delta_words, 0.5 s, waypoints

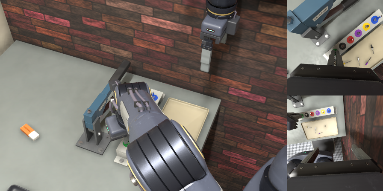R 165 656 750, 0 100 0, 46 0 89, 110. L -56 850 632, -10 96 24, 93 0 37, 4. Camera 1688, -1 74 68, 100 2 0

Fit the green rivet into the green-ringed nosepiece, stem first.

R right 0 tipaway 0 L up 6 near 1 tipaway 0 open 13
